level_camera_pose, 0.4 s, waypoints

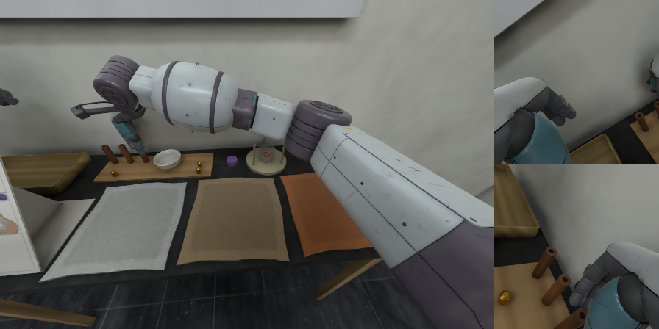R -376 332 462, -1 100 0, -71 0 70, 34, tips 21 31 153, 30 85 155, 6 85 155. L -597 152 346, 0 100 0, 9 0 -100, 119, tips 21 13 152, 30 -130 154, 6 -130 154. Base. Head -5 42. Camera 411, 0 67 74, 100 0 0
R406583365499600500429500570034t500500500i500500500m500500500 L351538336500600500509500400119t500500500i500500500m500500500 B500500500 E500500

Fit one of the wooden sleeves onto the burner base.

R406583365499600500429499570022t500506500i500492500m500494500
